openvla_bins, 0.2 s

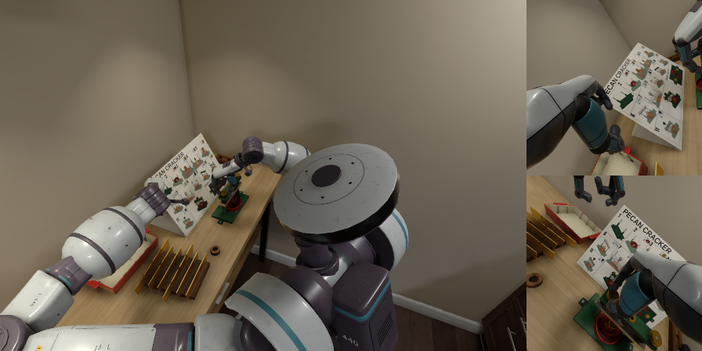R -174 69 1252, -7 77 64, -99 -12 3, 10, tips 20 37 153, 25 79 154, 9 56 87. L -399 100 1081, -25 55 80, 30 82 -48, 23, tips 24 -28 133, 25 -89 136, 9 -54 93. Base. Camera 1011, 6 -78 -63

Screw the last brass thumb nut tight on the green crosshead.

128 128 128 128 128 128 22 124 113 131 126 142 131 128 128 128 128 128 128 128 128 128 49 128 128 128 128 128 128 128 128 128 128 128 128
